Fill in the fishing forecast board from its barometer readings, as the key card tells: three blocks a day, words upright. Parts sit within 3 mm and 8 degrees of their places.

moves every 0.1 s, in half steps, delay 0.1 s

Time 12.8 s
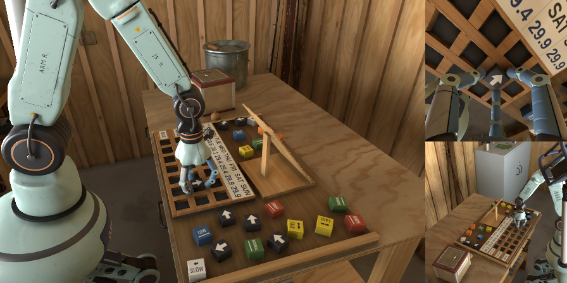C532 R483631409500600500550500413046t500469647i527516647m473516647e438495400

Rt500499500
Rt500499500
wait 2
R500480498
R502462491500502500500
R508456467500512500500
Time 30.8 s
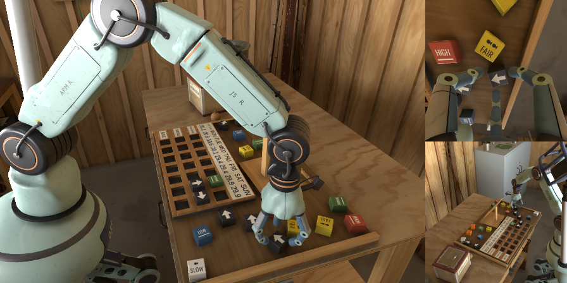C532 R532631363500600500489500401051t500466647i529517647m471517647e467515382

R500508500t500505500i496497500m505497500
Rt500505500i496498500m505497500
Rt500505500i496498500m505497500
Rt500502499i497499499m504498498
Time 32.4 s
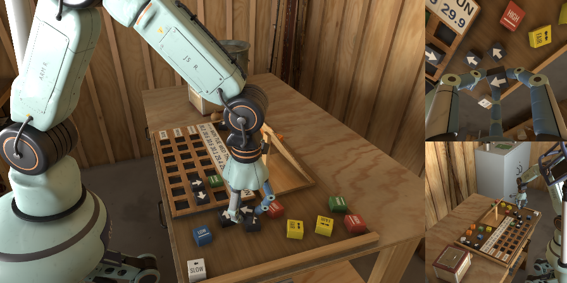C532 R512618371500600500552500415039t500472646i525514647m477514646e449500388

R437500535500424500500
R441500542500424502500m504497498
R447500551500424502500
R453500557500424500500
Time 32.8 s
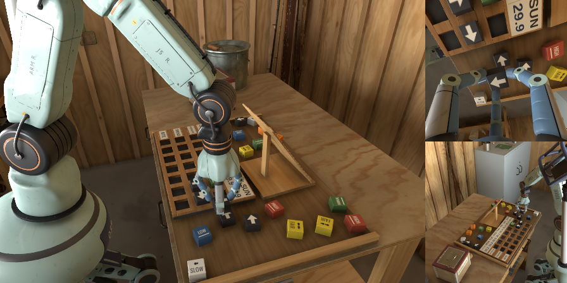C532 R498618379500600500590500457039t500472646i525514647m476513646e439495391

R462500561500424500500
R467500566500424502500
R472500569500426502500
R474500569500426500500
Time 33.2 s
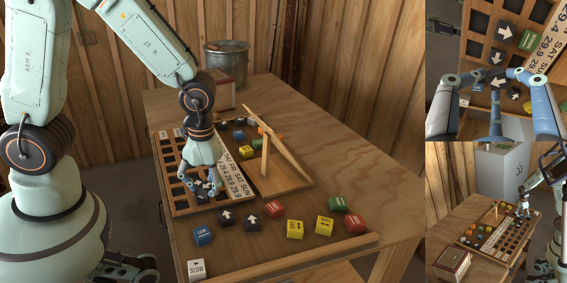C532 R490618393500600500599500513039t500472646i524514647m476513646e431492395

R476498568500424500500
R477500570502424501500
R475502570502428501500
R476504568500432500500
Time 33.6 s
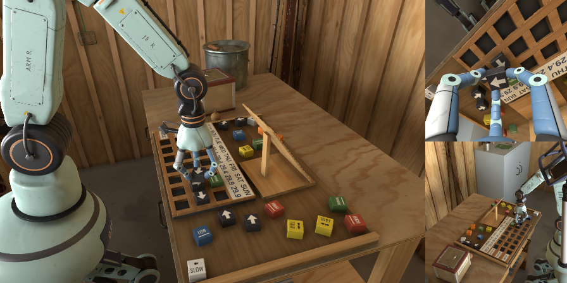C532 R485618408500600500577500564039t500472646i524514647m476513646e428491397

R478508561500448500500
R480514552502468501500
R487520536502484501500
R493522520
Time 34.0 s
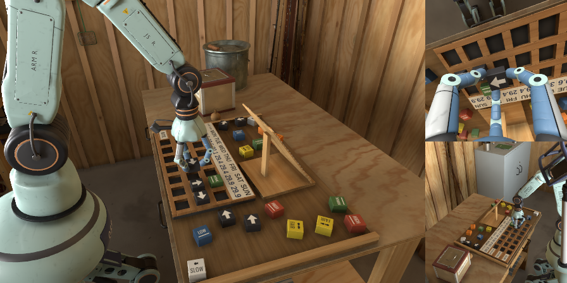C532 R480621421500600500550500586039t500472646i524514647m476513646e428491400

R498518509
R499512502500500500500
R498508500
R500504500
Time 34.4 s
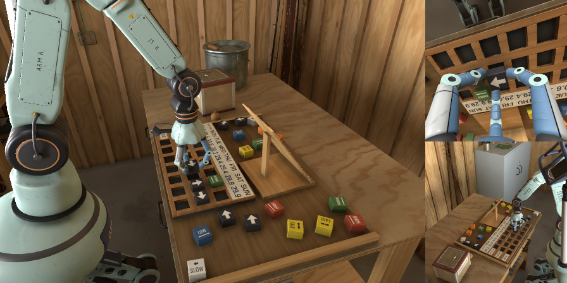C532 R480624423500600500549501587039t500472646i524514647m476513646e431492401

R502502500502500500500
hold
hold
R500506500
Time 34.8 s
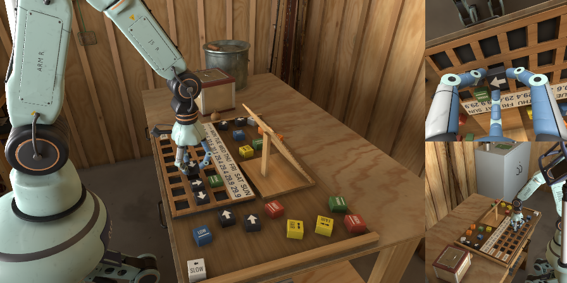C532 R480625423500600500549500587039t500472646i524514647m476513646e432493402

R500512500500498500500i495496498m504497499
R502514500
R502516500
R500518500
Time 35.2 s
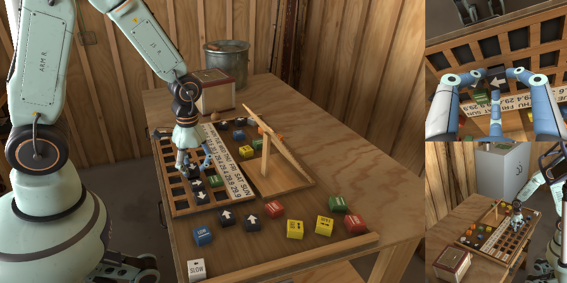C532 R480627423500600500549500587039t500471646i524513646m476513646e433493402

R500516500
R500514500
R500514500t500503499i497498498m503498499
Rt500501500i499499500m501499500
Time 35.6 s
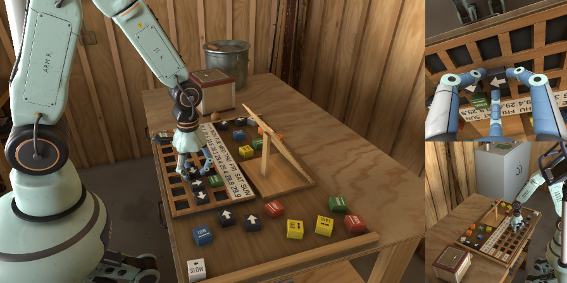C532 R480631423500600500549500587039t500471646i524513646m476513646e436495403

R500504500t500499500i501501500m499501500
Rt500497500i502501500m497502500
Ri502501500m498501500
hold
Ri502501500m498501500
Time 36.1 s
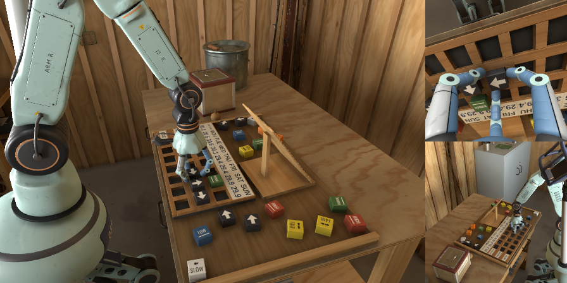C532 R480632423500600500549500587045t500468646i526514646m474514647e438495404

R500496500i501501500
R500480500
R504462507
R515452535i500501500m500501500
R529452565t500498500i502502500m499502500
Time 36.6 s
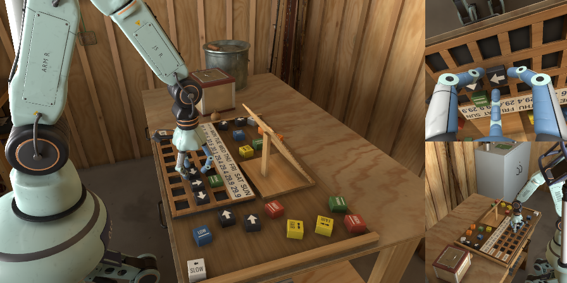C532 R480629423500600500549500587047t500468646i527515646m472515647e434494403

R541470587
R548490597
R552500598500498500500m499500500
R557500593
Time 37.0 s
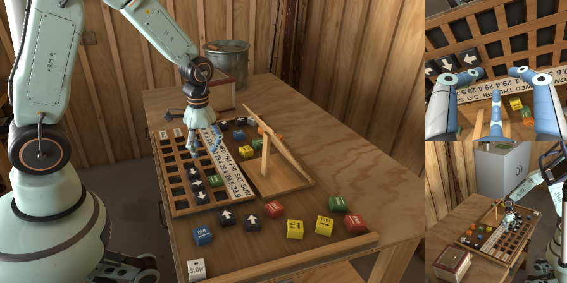C532 R488621440500600500549500587051t500467646i529517646m471517647e437496408

R571500583
R585502565
R598502545502498500500
R605500531
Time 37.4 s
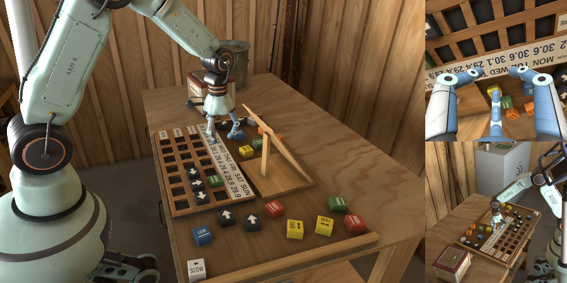C532 R501621457500600499548501588051t500466646i529517646m471517647e448505418

R605502523
R600506520
R584512516
R563516511
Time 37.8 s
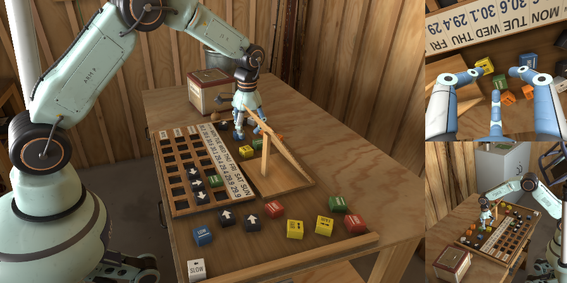C532 R526621464499600500547501588051t500466646i529517646m471517647e461518424

R539520507
R520524505
R509516502
R502508500
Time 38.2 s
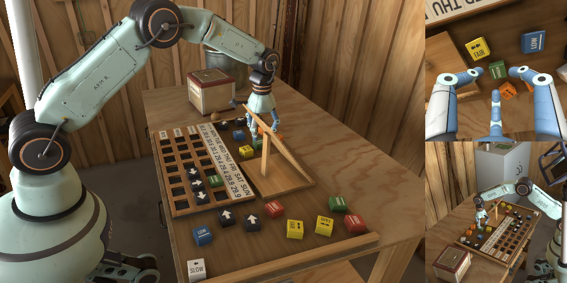C532 R536625466499600500547500588051t500466646i529517646m471517647e468526426

hold
hold
R500500500500498500500
hold
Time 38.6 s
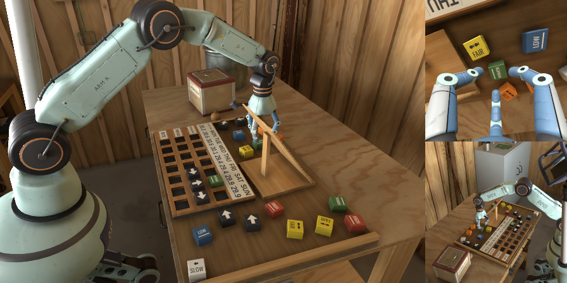C532 R536627466500600500547500588051t500466646i529517646m471517647e468527426

hold
R498506500
R498512500
R498518500
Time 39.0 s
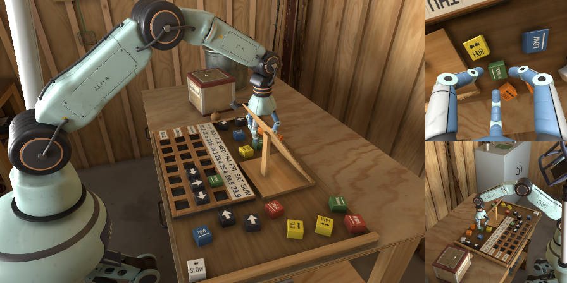C532 R536627466500600500546500589051t500466646i529517646m471517647e468527426

R500524498
R500526498
R500522500t500504500i496498500m505497500
R500514500
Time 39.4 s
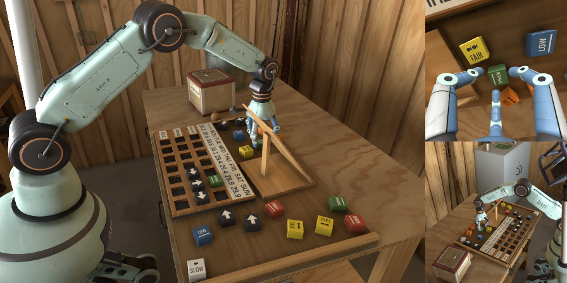C532 R536632465500600500546500589051t500466646i529517646m471517647e469529427

R500508500i496498500
R500504500t500504500i496498500m505497500
Rt500504500i496498500m505497500
Ri496497500m502499500
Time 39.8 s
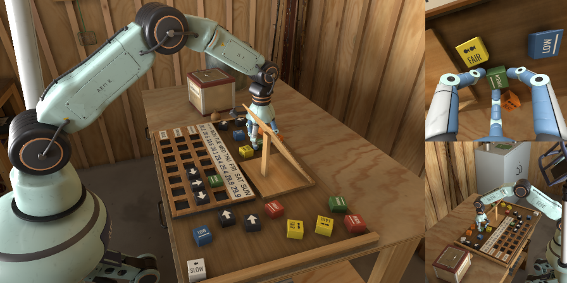C532 R536634466500600500546500589042t500470646i526515646m475514647e470530427

Rt500502499i497498499m504498498
R500498500t500503499i496497498m505497497
R500480500
R496458501
R479438499500504500500m504498499
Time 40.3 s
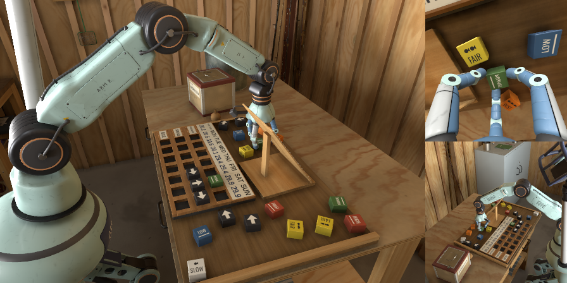C532 R536632466500600500546500589039t500471646i525514646m477513646e469529427

R457432494500512500500
R428448492500528500500
R404472489498546500500
R394490488498556500500
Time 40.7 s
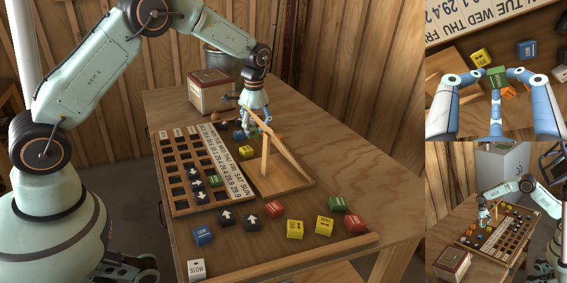C532 R527620465500600500555500583039t500471647i525514646m477513646e461517424

R395498484500558502500
R402500465500558502500
R417498443500558502500
R448498418500558502500
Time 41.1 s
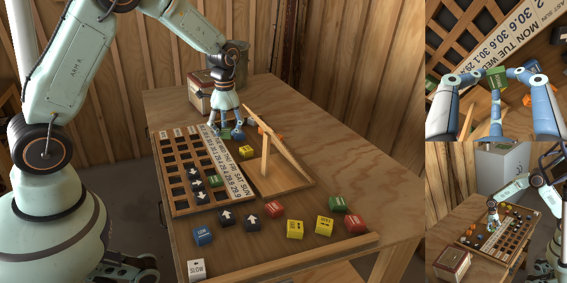C532 R504619460501600500585499552039t500471646i525514646m477513646e447504418

R478500398499560502500
R498500393499558502500
R506500393498558500500
R509500390498560500500
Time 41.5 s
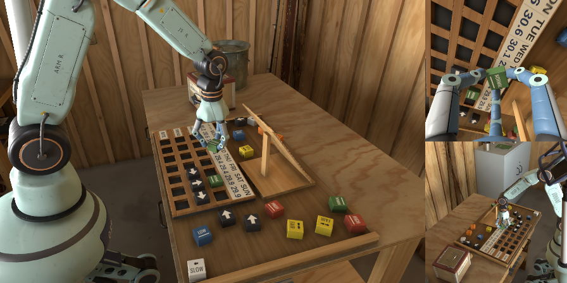C532 R497618440500600500599500511039t500471646i525514646m477513646e440498408

R509500390500558500500
R508502395500554500500
R508504401498548500500
R506508418498536500500
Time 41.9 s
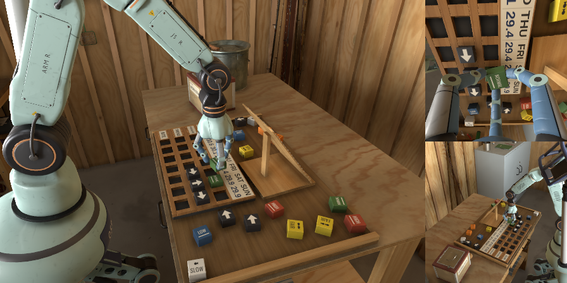C532 R499619416500600501595500468039t500471646i525514646m477513646e438495401

R505512439498520500500
R504520460i496498499m503497499
R503524479498502499500
R500520492
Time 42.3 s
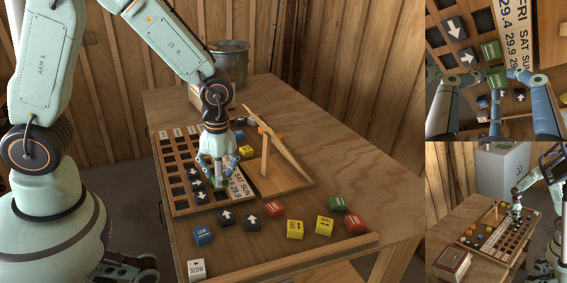C532 R500621402500600500587501451039t500471646i525514646m477513646e440496397

R500512498
R500506500
R500504500
hold
